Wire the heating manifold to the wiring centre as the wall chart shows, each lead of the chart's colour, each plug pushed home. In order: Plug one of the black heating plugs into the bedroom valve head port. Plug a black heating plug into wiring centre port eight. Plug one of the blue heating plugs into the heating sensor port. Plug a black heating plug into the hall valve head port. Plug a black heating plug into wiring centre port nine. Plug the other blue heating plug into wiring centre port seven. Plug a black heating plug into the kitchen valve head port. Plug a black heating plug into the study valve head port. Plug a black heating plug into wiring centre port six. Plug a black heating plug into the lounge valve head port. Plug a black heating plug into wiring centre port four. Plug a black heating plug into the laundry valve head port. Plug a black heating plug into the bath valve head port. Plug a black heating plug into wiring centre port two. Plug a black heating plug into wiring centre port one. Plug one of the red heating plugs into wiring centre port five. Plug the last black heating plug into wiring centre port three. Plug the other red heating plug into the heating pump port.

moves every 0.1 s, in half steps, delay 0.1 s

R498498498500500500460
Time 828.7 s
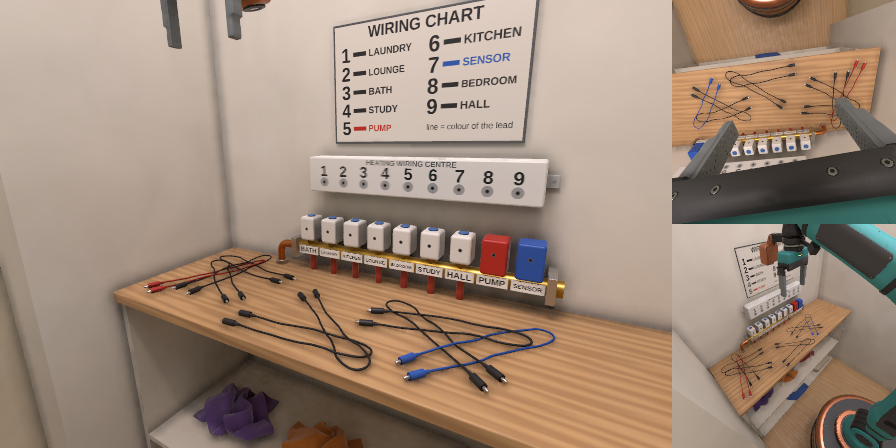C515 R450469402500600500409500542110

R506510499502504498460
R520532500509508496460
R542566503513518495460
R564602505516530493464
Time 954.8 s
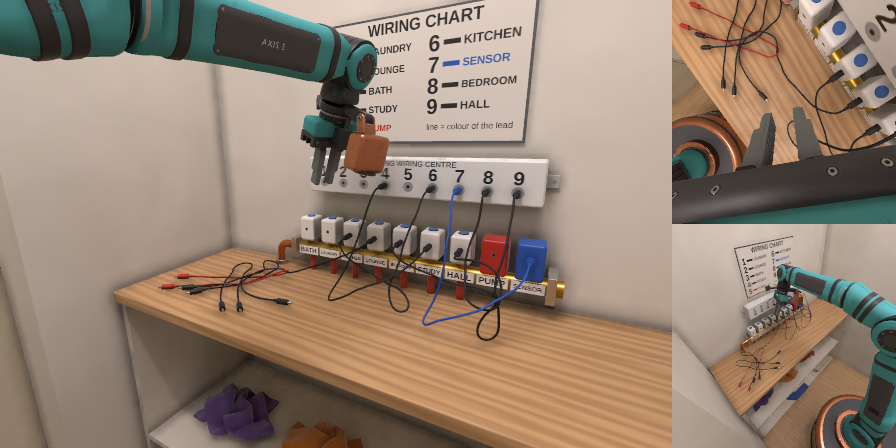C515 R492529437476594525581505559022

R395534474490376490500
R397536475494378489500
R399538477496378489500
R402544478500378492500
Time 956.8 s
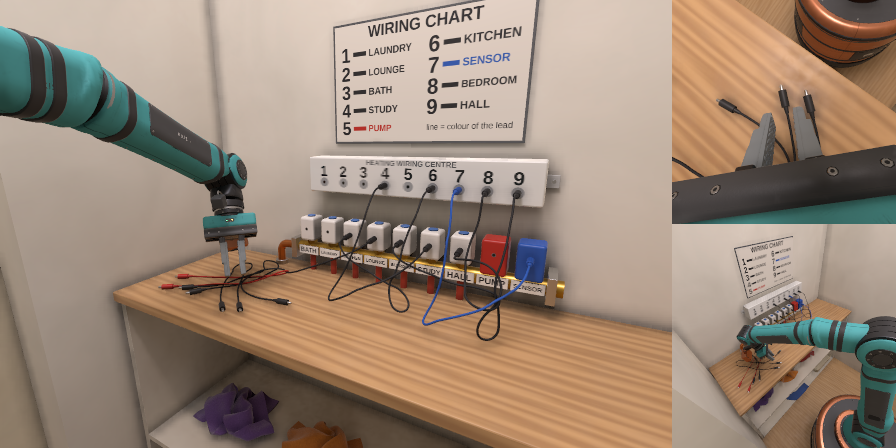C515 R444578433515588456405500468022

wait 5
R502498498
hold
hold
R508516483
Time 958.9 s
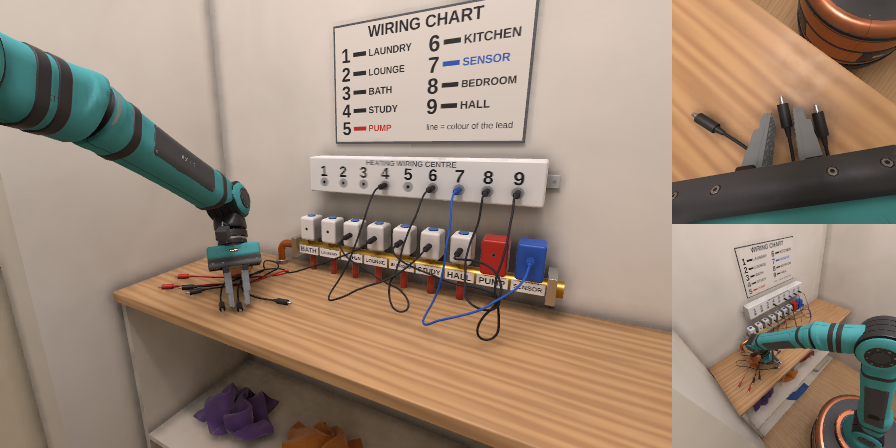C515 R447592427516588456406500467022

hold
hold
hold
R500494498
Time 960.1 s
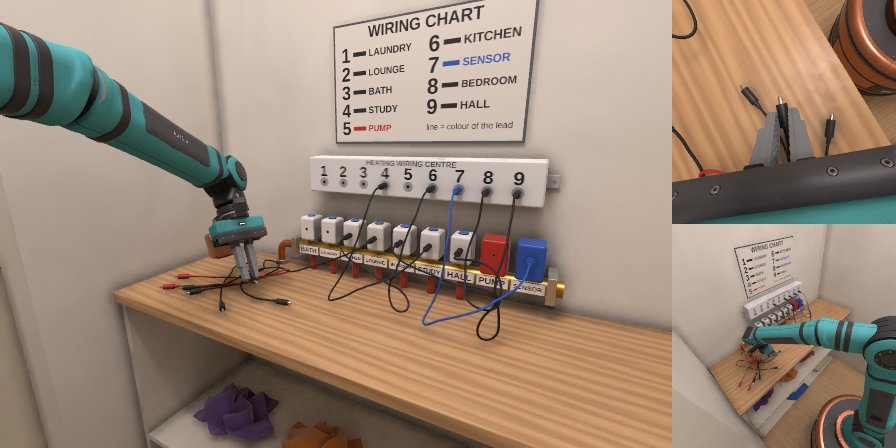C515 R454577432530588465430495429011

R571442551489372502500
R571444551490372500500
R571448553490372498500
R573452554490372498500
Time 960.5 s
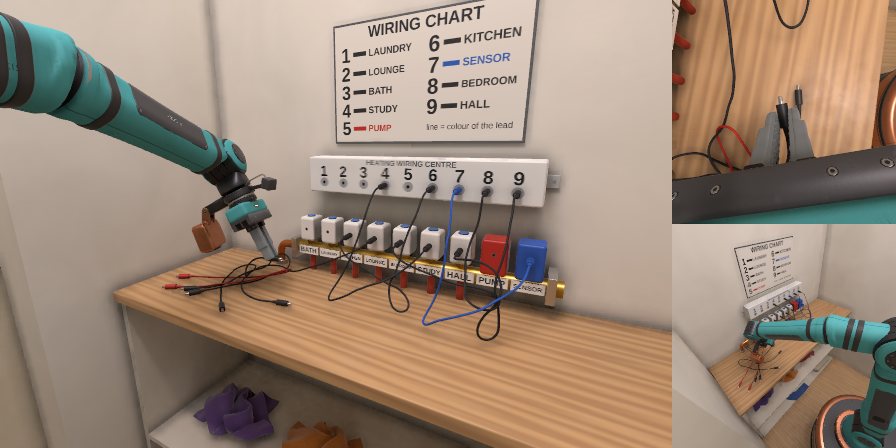C515 R465569440545588485489489401011

R574460556491374496500
R576468558491376494500
R578480567493386493500
R576494575496398491500
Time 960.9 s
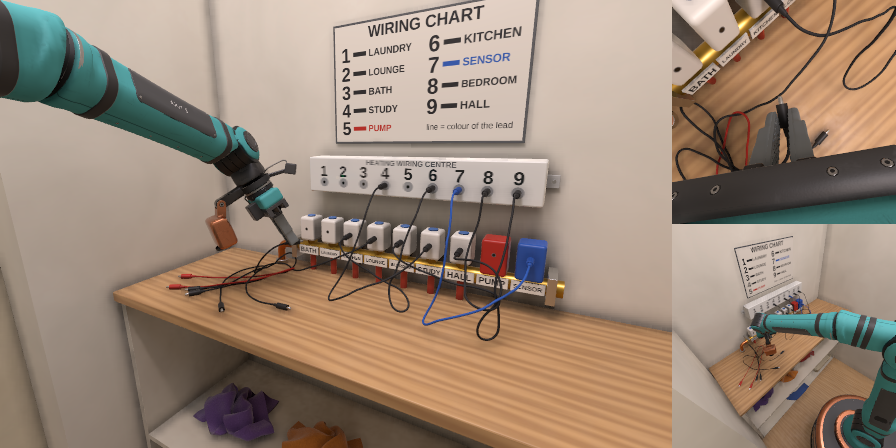C515 R476563448547588511551484416011

R569506573497426493500
R554512566499454494500
R533510546
R517506526
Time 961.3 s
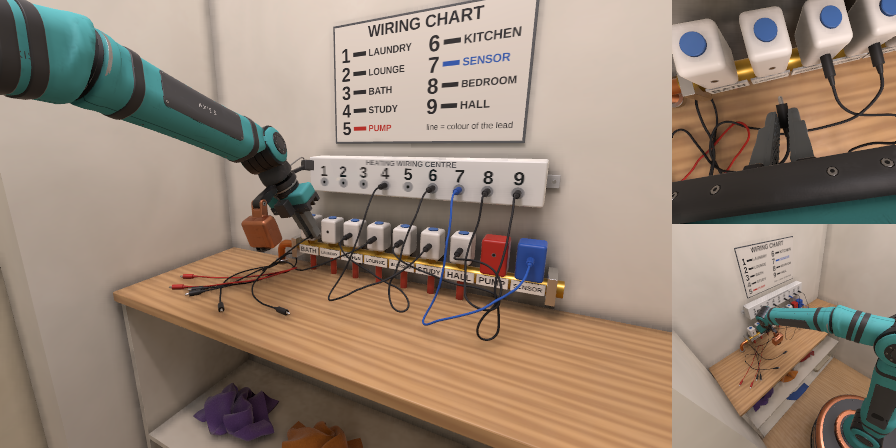C515 R485563458541587528581480445011

hold
hold
hold
hold
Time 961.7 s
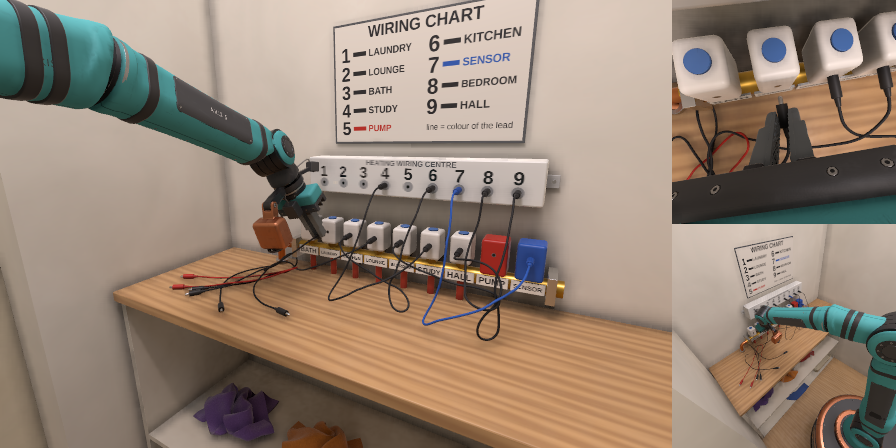C515 R489564463540586531584479450011

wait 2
R500498498
R502498502502500500500
R505498507
R506498509
R508498512
R508498512
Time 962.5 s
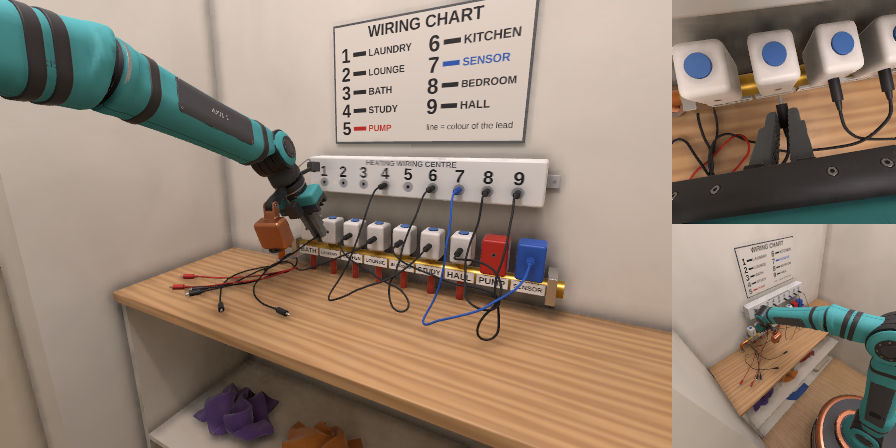C515 R489564464540586531584479450011

R508498512
R508498512
R508498512
R509498514
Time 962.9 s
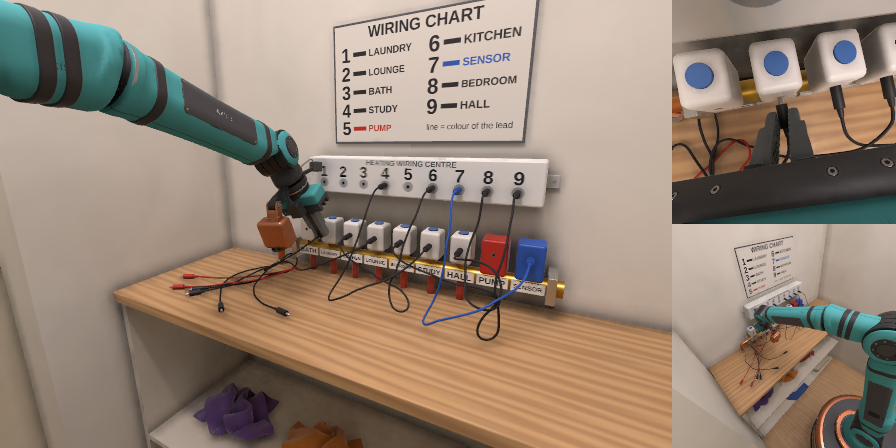C515 R490564465540586531584479450011

R509498514
R507498514
hold
R502498502502498498500
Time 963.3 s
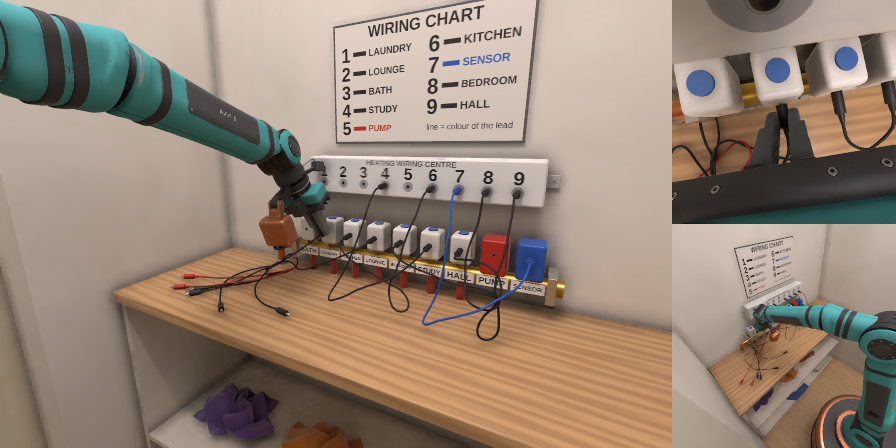C515 R491564467539587531584479450011

hold
R500498500
hold
hold
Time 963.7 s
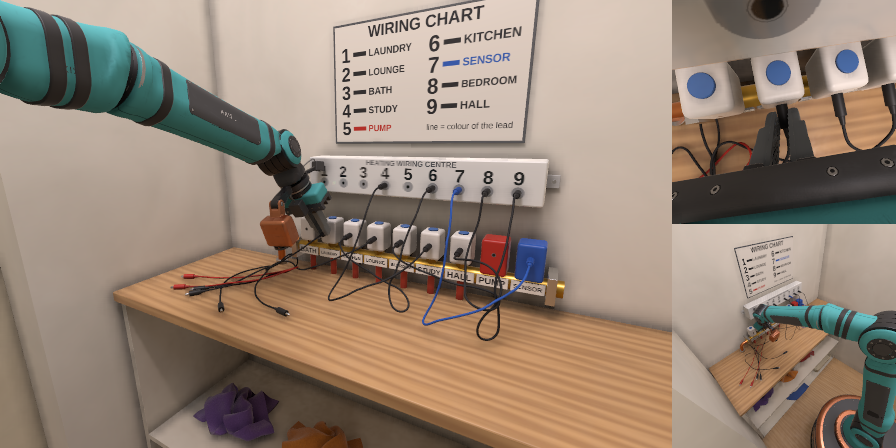C515 R491564467540586531584479450011

R498496498500500500500
hold
hold
hold
R500498498500500500511
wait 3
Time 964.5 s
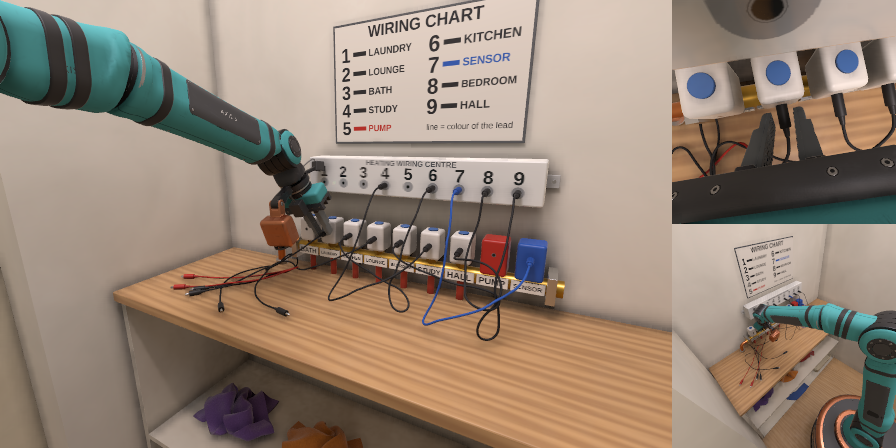C515 R491564467539587531584479450022

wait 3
R487488483502504498500
R473480464502512500500
R447470442502538502500
R425468429501566504500
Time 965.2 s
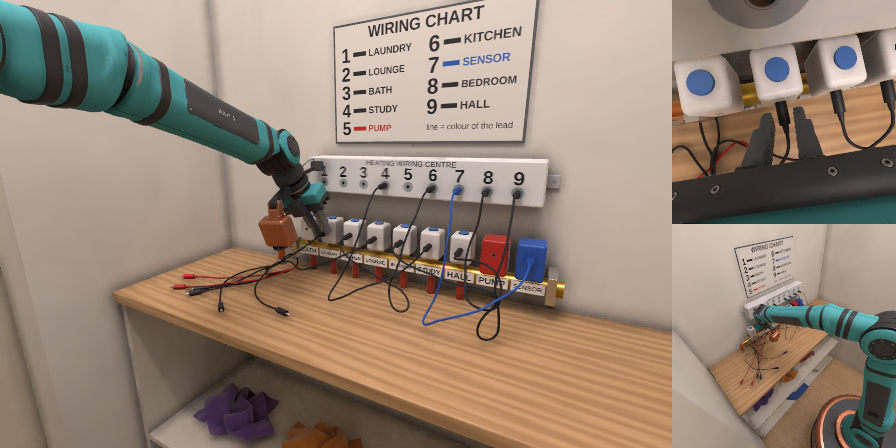C515 R490564466540586531583479449022

R412476433501592506500
R408484440502610509500
R410492449502618509500
R411496455504622509500
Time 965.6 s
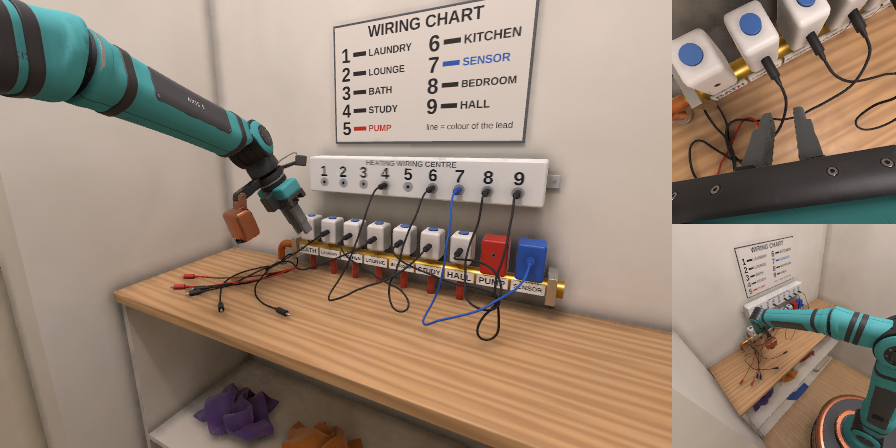C515 R478560456546587515559482421022

R413500458505622507500
R412502461505624507500
R414506462507624506500
R415508464507624506500
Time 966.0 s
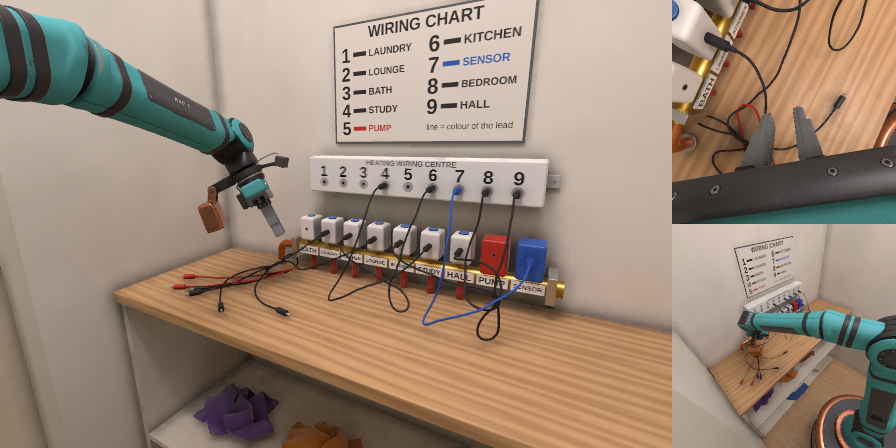C515 R467560451544589492509486401022

R417510467507622504500
R417510467507622504500
R416510470508622502500
R418512471508622500500
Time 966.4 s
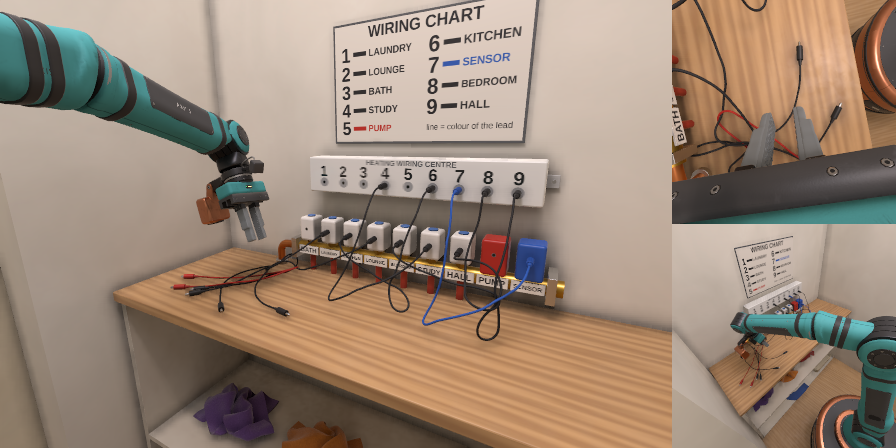C515 R453561445527591470442490419022

R419514475507622497500
R423514478507622497500
R426514483505622497500
R431514490501622496500
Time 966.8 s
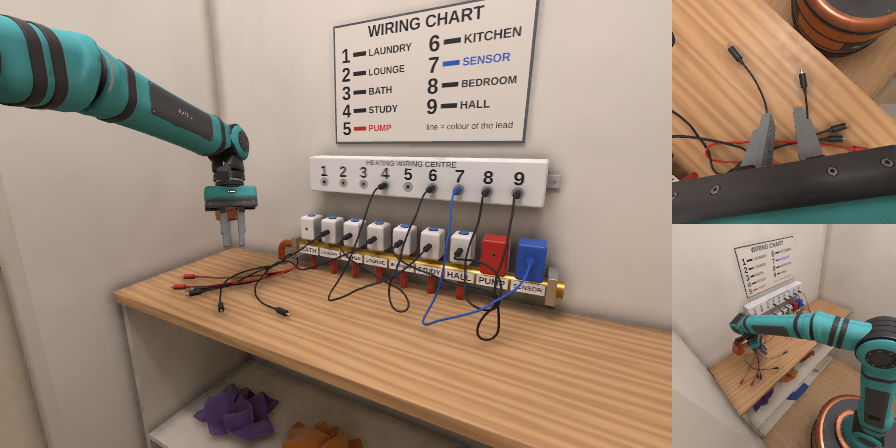C515 R441564441506593463405494469022

R435514499497622495500
R441518508495620497500
R449522520490620500500
R457526530487618503500
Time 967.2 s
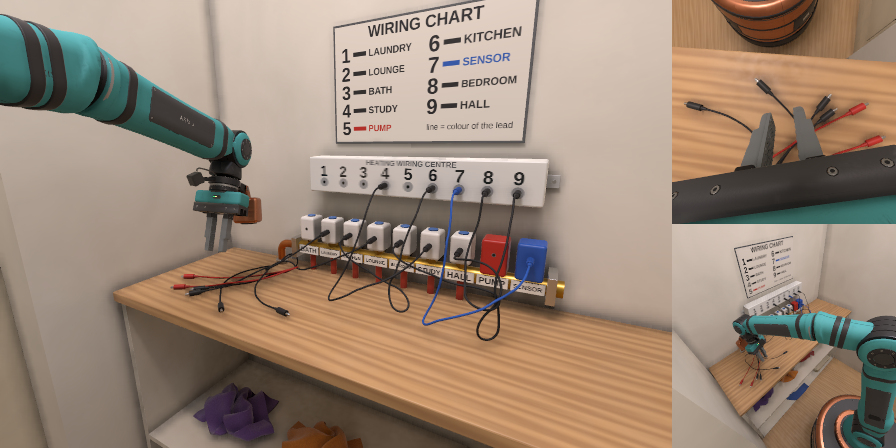C515 R430566441486593466405497531022

R464536535484610507500
R470546537486596509500
R474552527490570508500
R476552516494546507500
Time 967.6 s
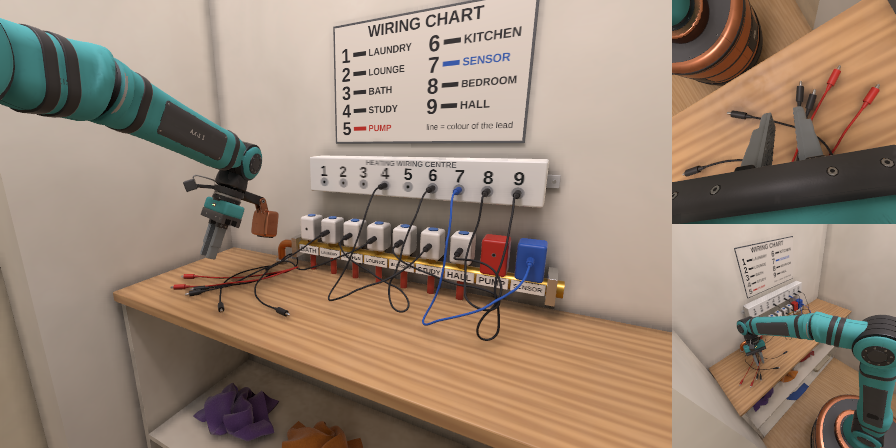C515 R424572446466590474438499579022

R485538505497524504500
hold
hold
hold
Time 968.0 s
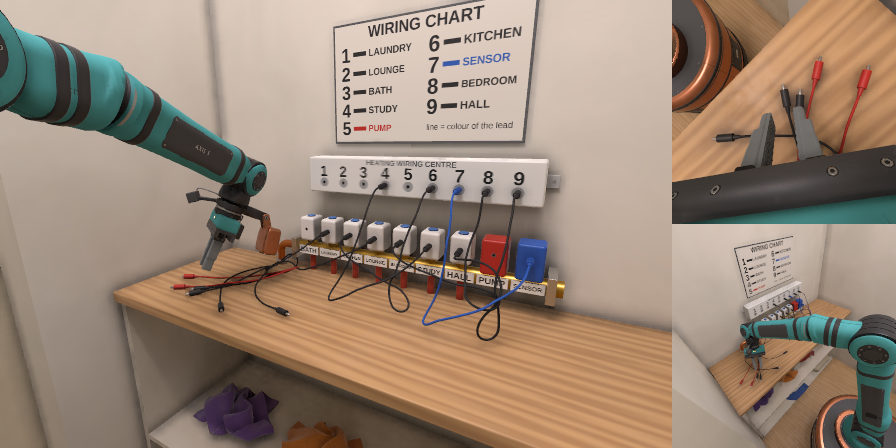C515 R422578448458588479455500589022

hold
hold
R470510486504500493497
R444524472508500483500
R433542468514500472500
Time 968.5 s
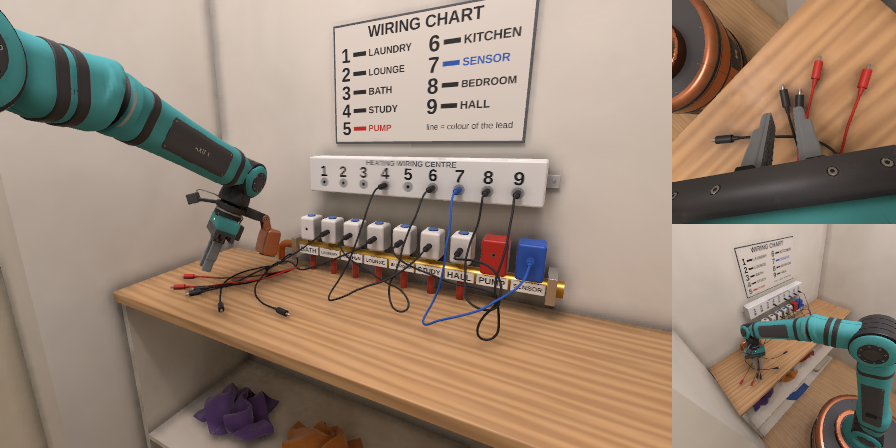C515 R421579448458589479456500590019

R443552470520500463500
R467558481519500465500
R484556490516500471500
R496544497510500482500
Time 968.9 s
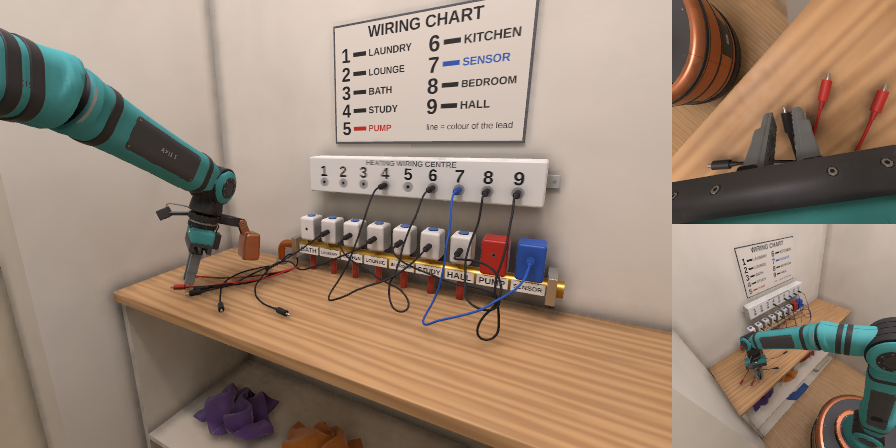C515 R412586444473595486456500590019

R504530501506500489500
R511516504
R519506506
R523502509
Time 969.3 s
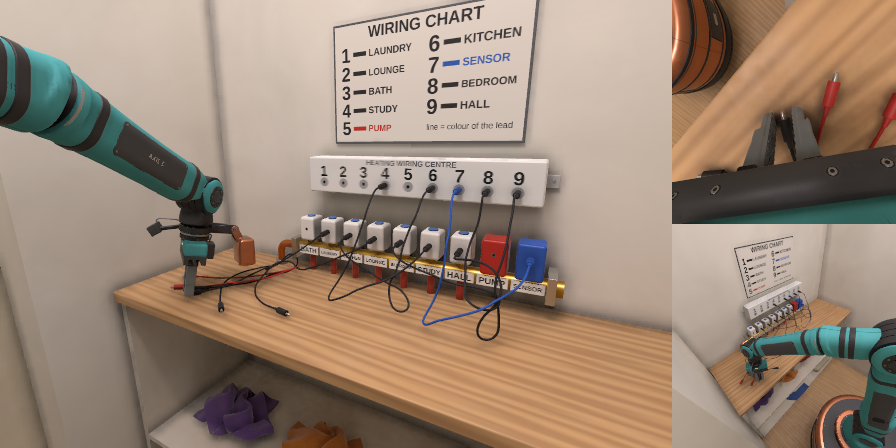C515 R412592444481598490456500590019

R525500509500500502500
R517498508493500515500
R509496504486500528500
R504496501480500539500
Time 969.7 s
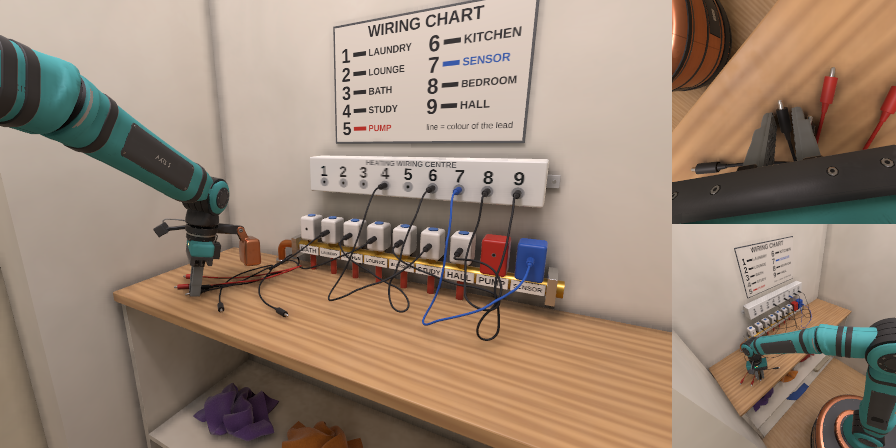C515 R415593445480598490456500590019

R500494498479500543500
R500494498485500534500
hold
R500496498496500509500
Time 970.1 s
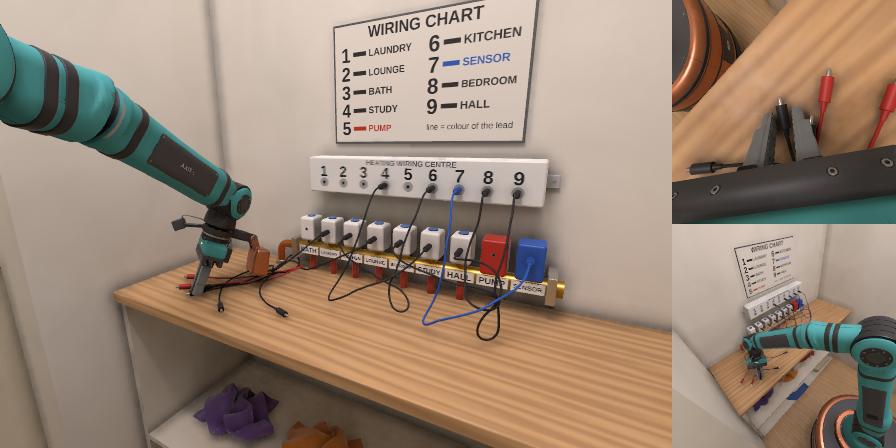C515 R416593446462590481456500590019

hold
hold
hold
hold
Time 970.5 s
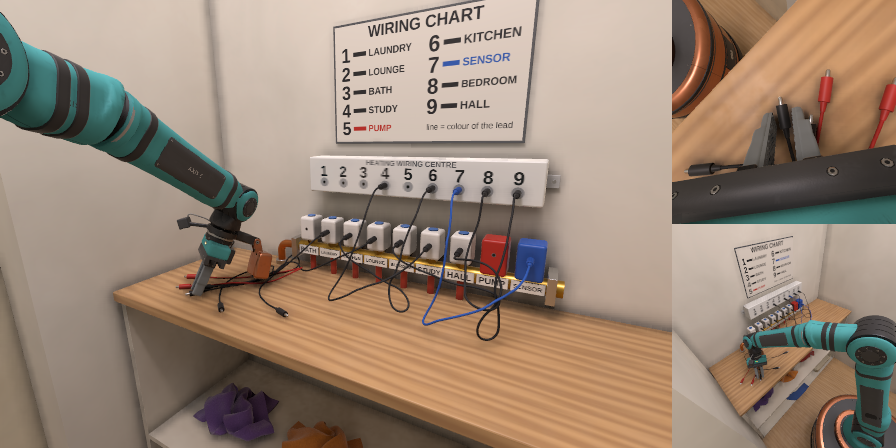C515 R416592446458588479456500590019

hold
hold
hold
hold
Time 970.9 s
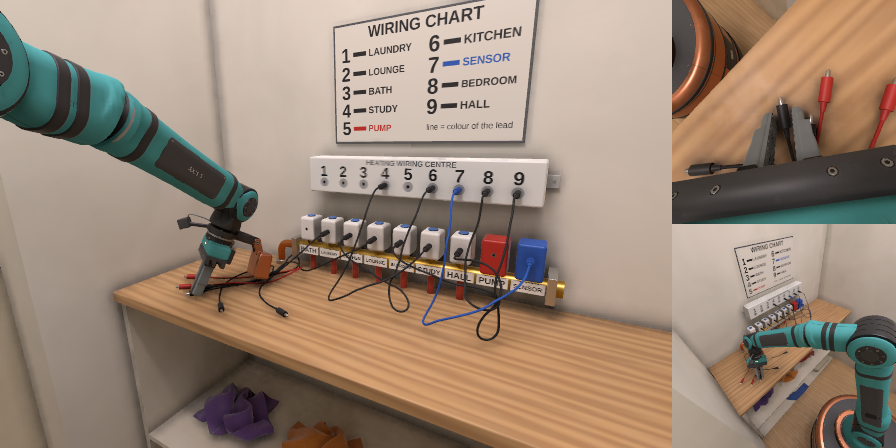C515 R416593446458588479456500590019

R500496498500500500481
hold
hold
hold
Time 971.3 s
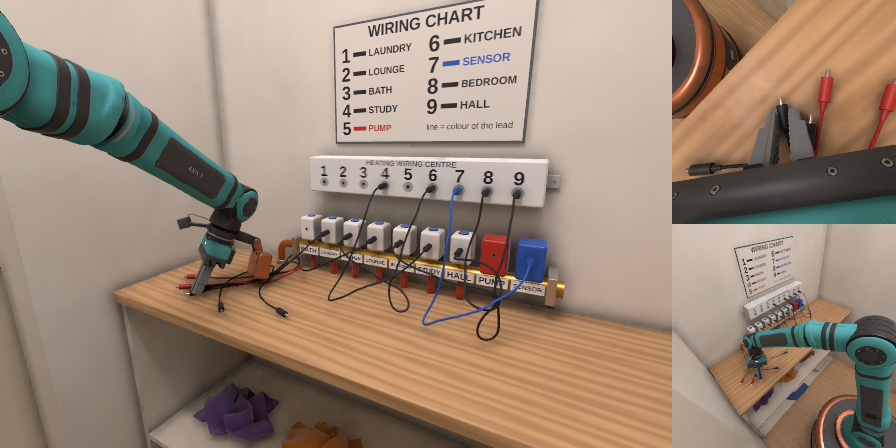C515 R416592446458588479456500590012

hold
R500478498500494500500
R503452496500486498500
R509424494503458495500
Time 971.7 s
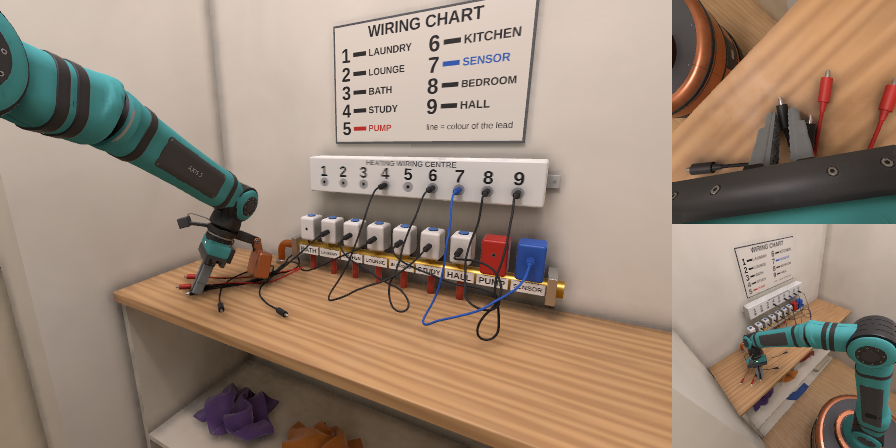C515 R416591446458588479455500589012

R520410494506426489500
R531412496508398489500
R541424498508382489500
R548440504506376493500
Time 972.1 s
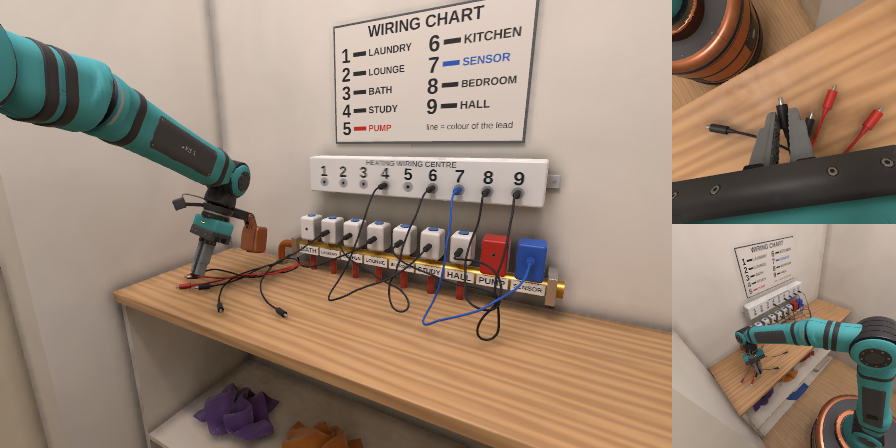C515 R419579445472591469426500567012

R556452507503372496500
R561460513500370500500
R566466516498370502500
R570468518498370502500
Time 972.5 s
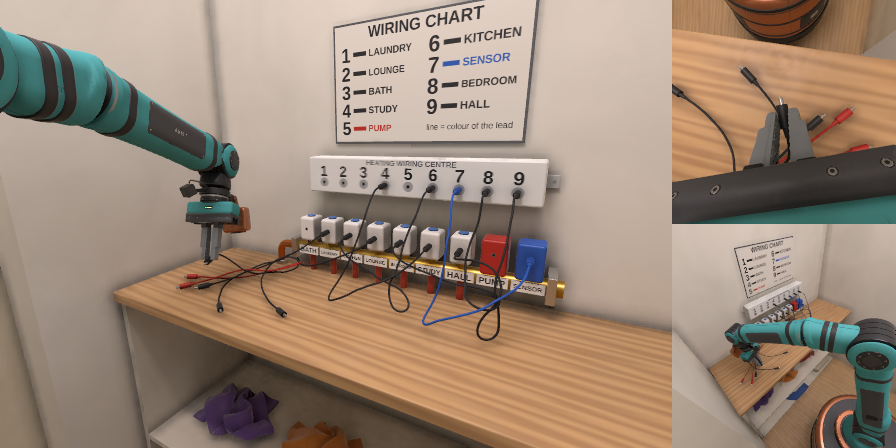C515 R427572446498592461400501507012

R571470521496370501500
R573472523496370501500
R572474525494370499500
R574474526494370499500
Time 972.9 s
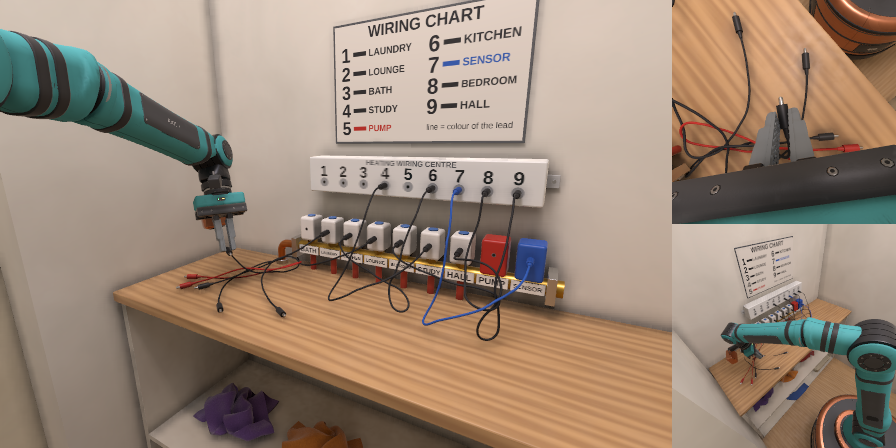C515 R438568450522592466418499443012

R574474526495370497500
R576474528495370497500
R576476528495370495500
R576478530497370495500
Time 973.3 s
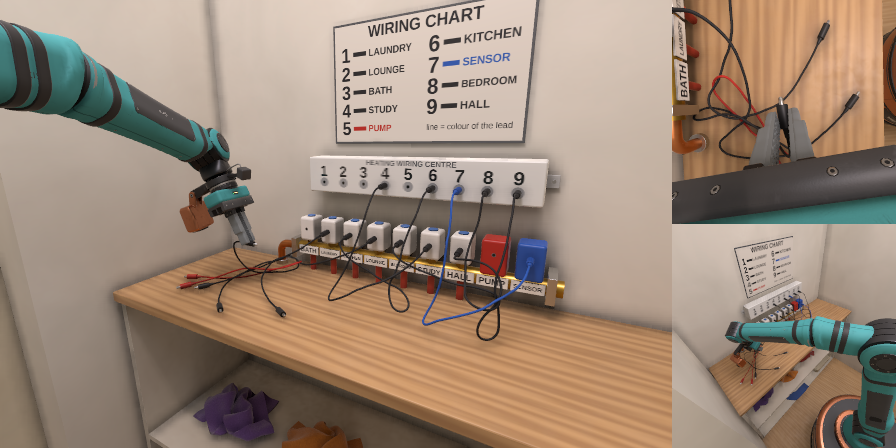C515 R447565453538591482464497407012

R574480529497370493500
R573484531499374494500
R571486533501376494500
R573492542501384494500
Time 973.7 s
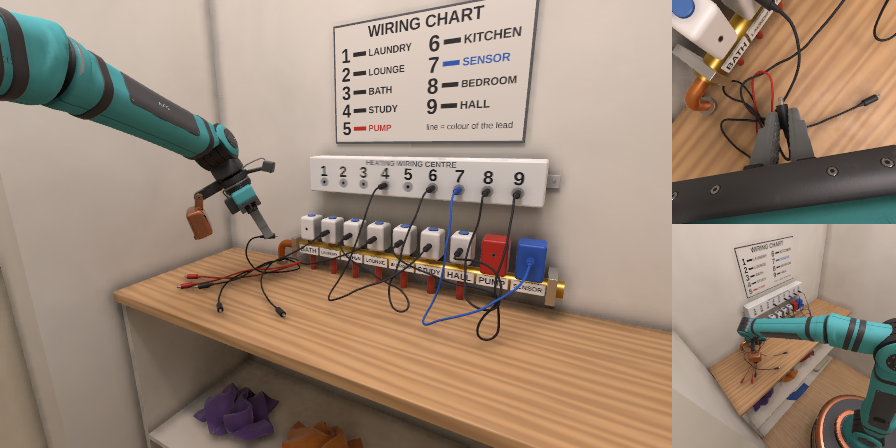C515 R460563459543589512538494408012

R573498552501390494500
R568506557503412495500
R559512559503440496500
R542510545502466498500
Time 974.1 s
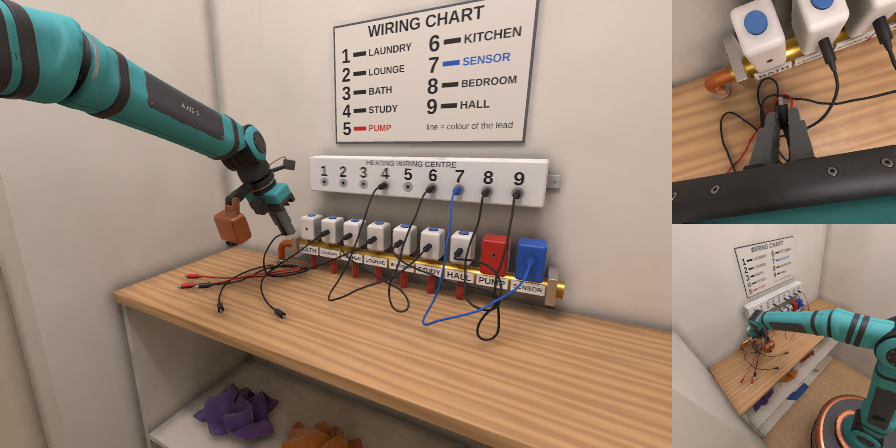C515 R471563466532589533580493441012

R525506530
hold
hold
hold
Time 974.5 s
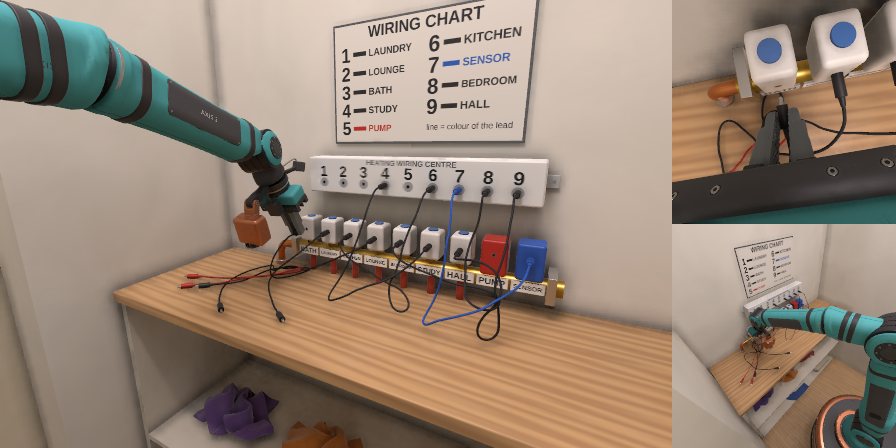C515 R475564471529588537586493449012

hold
hold
hold
hold
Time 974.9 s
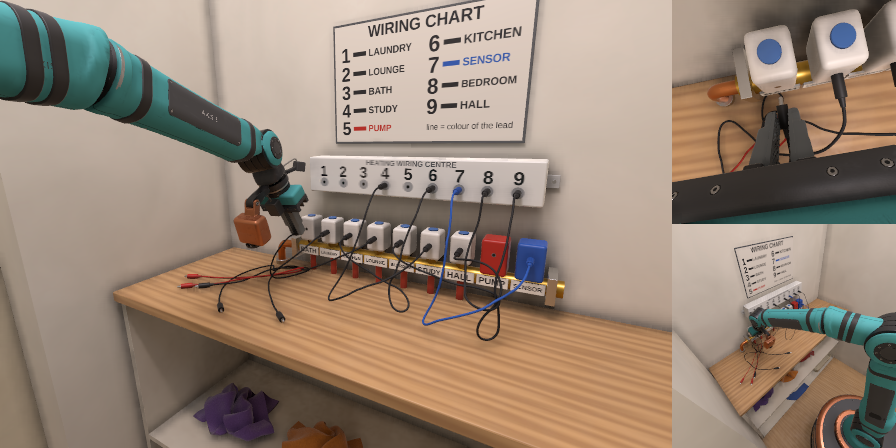C515 R475564471529588537586493450012

hold
hold
hold
hold
hold
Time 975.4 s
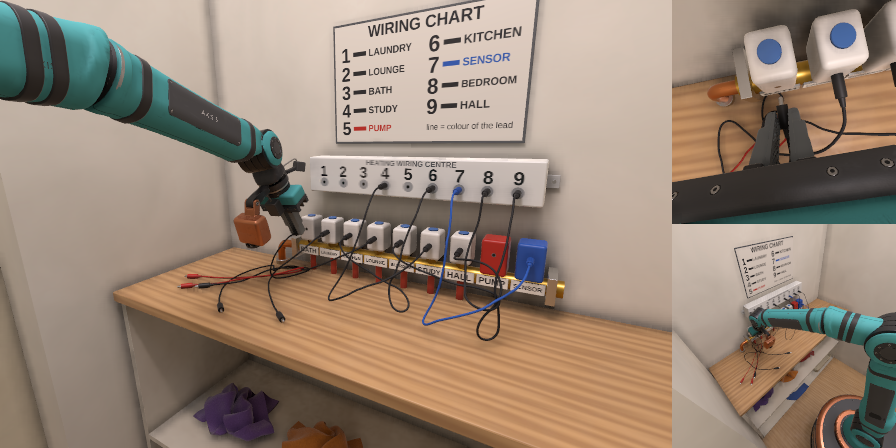C515 R475564471529588537586493449012

R502498500
R503498505502500498500
R506498509
R508498512
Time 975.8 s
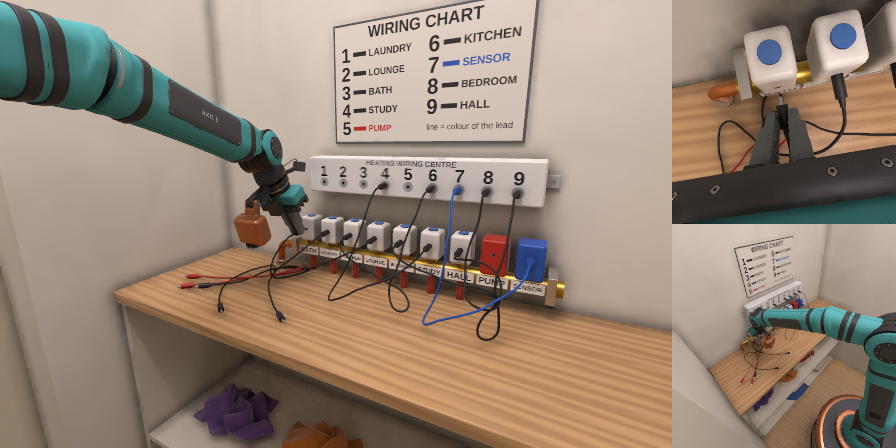C515 R475564471529588537586493449012

R508498512
R508498512
R508496512
R507496514
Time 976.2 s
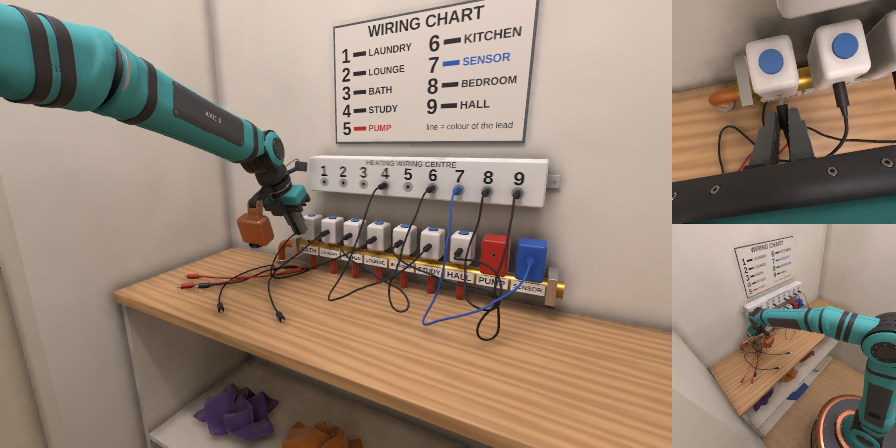C515 R476564473529588538586493449012

R507496514
R509496516
hold
hold
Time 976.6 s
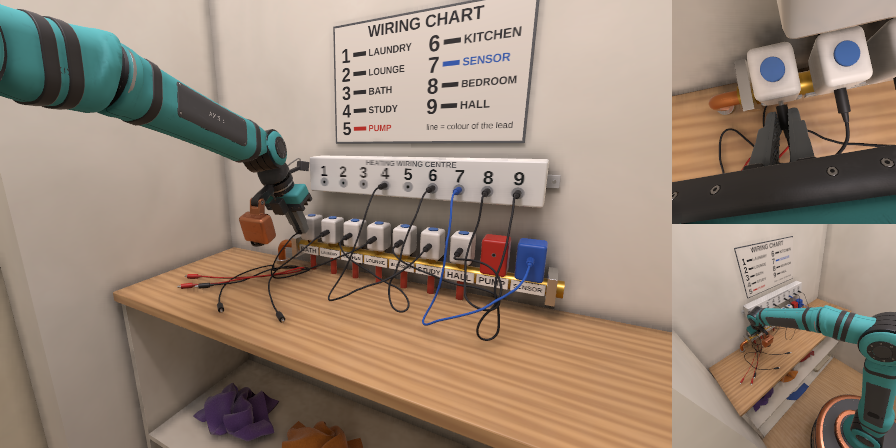C515 R477564475529588537586493449012

R503498505
R500498500
hold
hold
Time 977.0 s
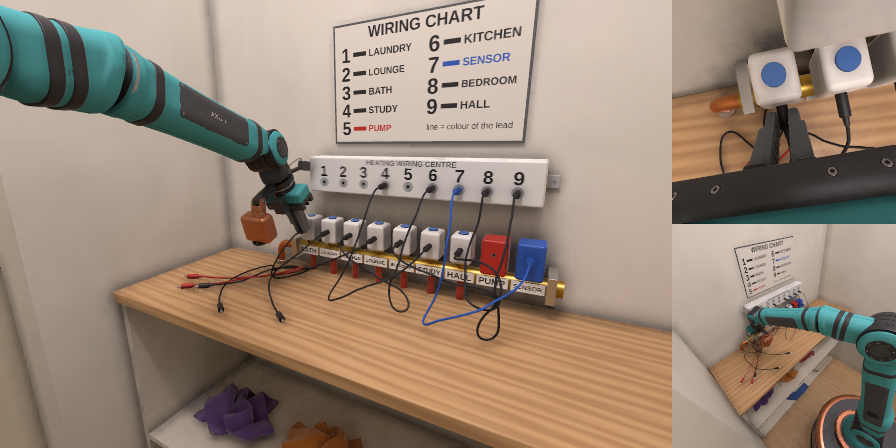C515 R477564476529588537586493449012

R500498498500500500500
hold
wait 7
R498498498500500500510
hold
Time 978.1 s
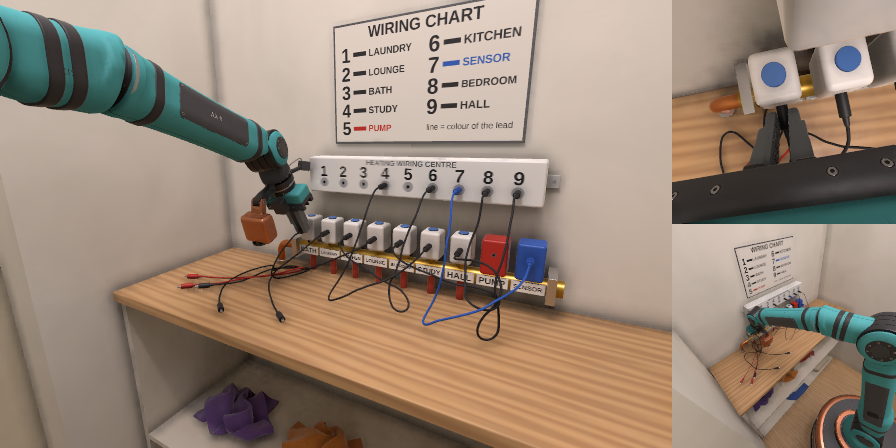C515 R477564476529588537586493449015

R498496498
hold
hold
hold
R490488480502502498500
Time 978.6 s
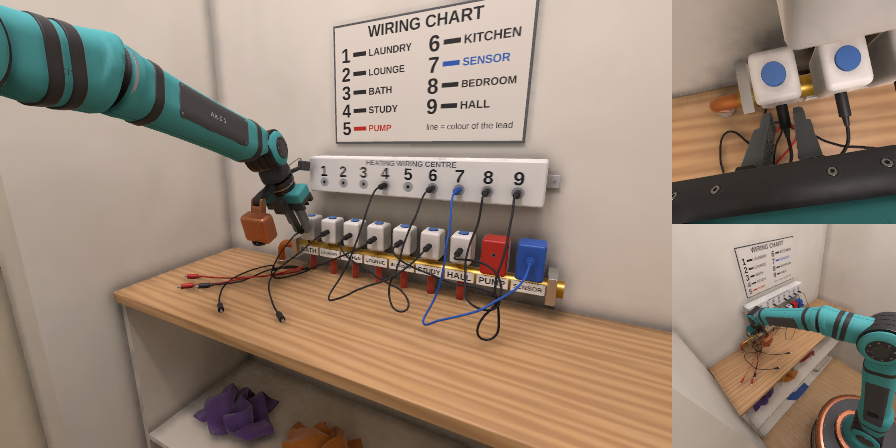C515 R477564476529588537586493449022

R480478457502510498500
R469468420502534500500
R463466390501562504500
R468474377499590506500
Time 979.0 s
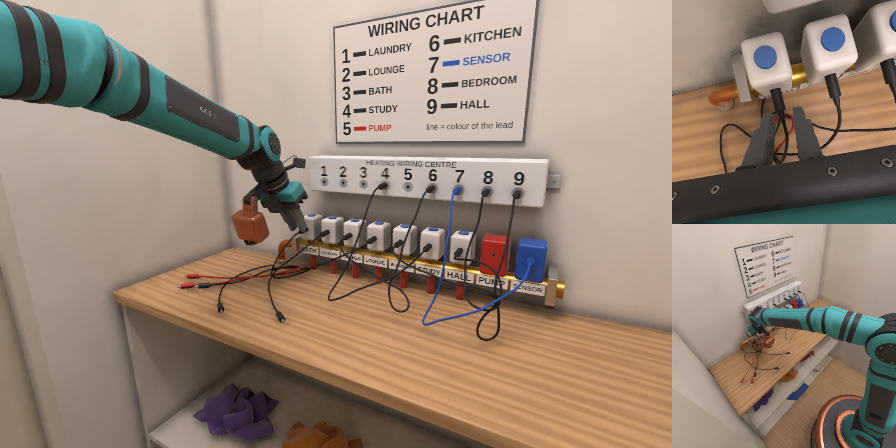C515 R475562469532588536582493442022

R475484374501608506500
R484492380501620506500
R489500383501624506500
R490504388503626505500
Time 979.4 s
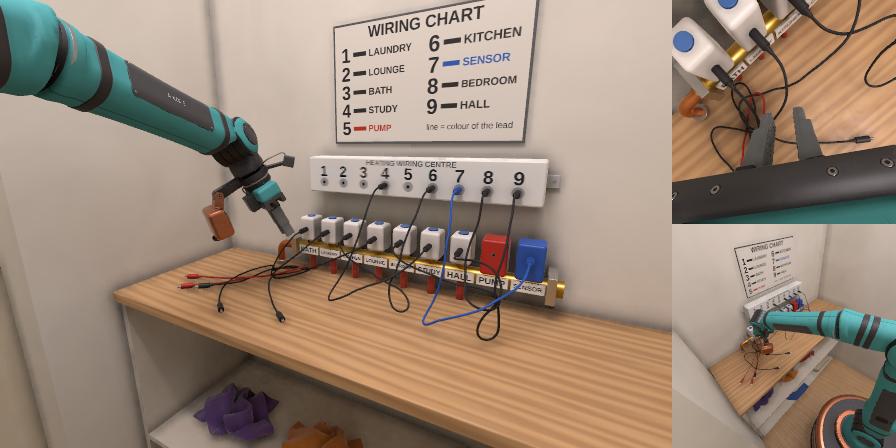C515 R471559453542589519548496412022

R490510390503626505500
R490518392504626503500
R489526394502626502500
R488538400502626500500
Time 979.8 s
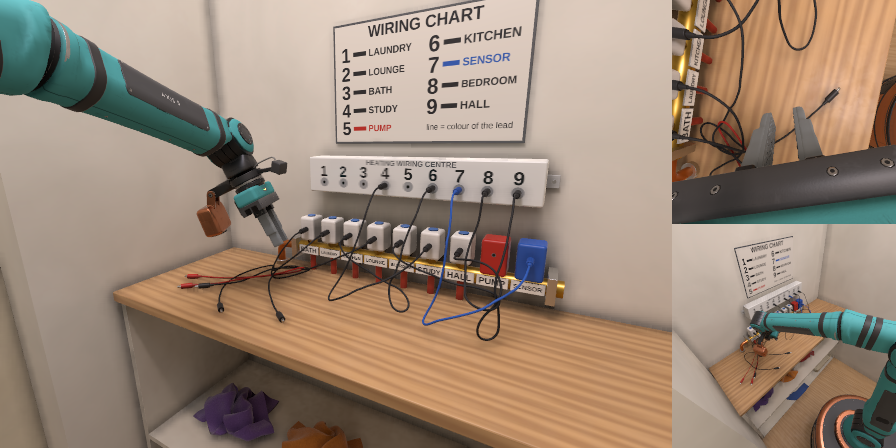C515 R469561437543590493485499401022

R486548409498624498500
R486560428495616495500
R488570449493602494500
R495570474493574494500
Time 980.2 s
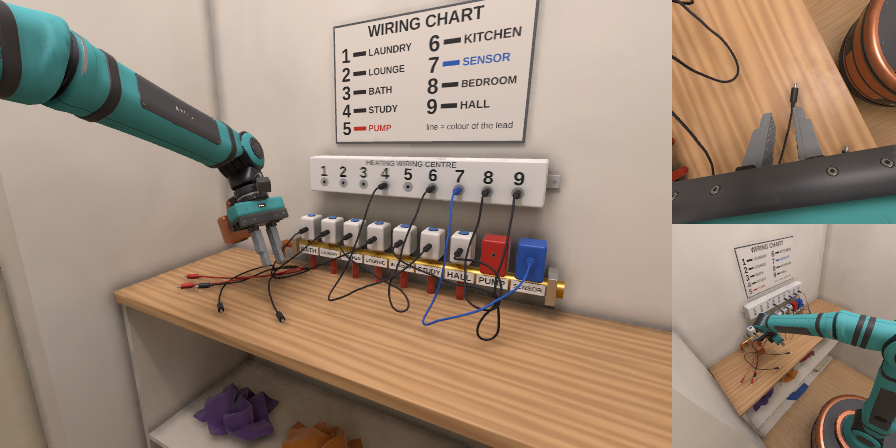C515 R467569422528590467424500435022

R503564495495548497500
R503542505
R503524505
hold
